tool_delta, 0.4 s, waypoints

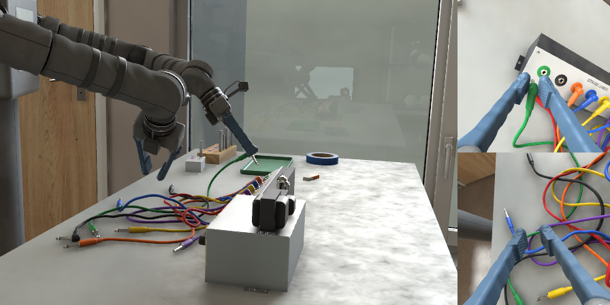R -160 272 1224, -15 74 66, 94 30 -13, 19. L 66 269 1483, 61 76 -24, -4 -28 -96, 12. Camera 388, 0 18 98, 100 -2 0

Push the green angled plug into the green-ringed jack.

R397458460501492471500 L502531515508505534488
